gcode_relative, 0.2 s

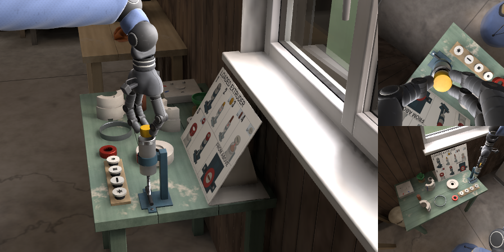R 311 -817 255, 0 0 -100, 8 100 0, 24, tips 0 -23 176, 15 23 178, -15 23 178. Base. Camera -725 -1751 990, 70 53 -47, 60 -80 0

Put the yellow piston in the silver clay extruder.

G91 G1 X0.3 Y0.7 Z-4.7 A0.0 B0.0 C0.0 S9.4
